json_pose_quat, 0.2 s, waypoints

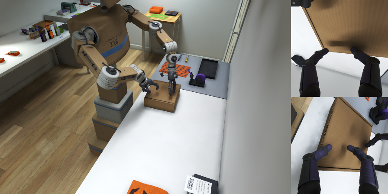R 380 -61 111, 25 55 -80, 84 29 46, 40, tips 0 -28 146, 0 28 147. L 517 -36 110, 20 -34 -92, 8 94 -33, 59, tips 0 38 146, 0 -38 147. Base. Camera 734 -1075 947, -29 71 -64, 93 38 0
{"right": {"position": [0.380, -0.061, 0.111], "rotation": [0.041, -0.506, -0.802, -0.315], "gripper": 0.040, "thumb": [0.000, -0.028, 0.146], "index": [0.000, 0.028, 0.147]}, "left": {"position": [0.517, -0.036, 0.110], "rotation": [0.105, 0.021, 0.979, -0.172], "gripper": 0.059, "thumb": [0.000, 0.038, 0.146], "index": [0.000, -0.038, 0.147]}, "base": [0.000, 0.000, 0.000]}

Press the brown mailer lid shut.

{"right": {"position": [0.380, -0.061, 0.105], "thumb": [0.000, -0.029, 0.146]}, "left": {"position": [0.515, -0.037, 0.107], "rotation": [0.103, 0.019, 0.979, -0.176], "gripper": 0.062, "thumb": [0.000, 0.041, 0.147]}}
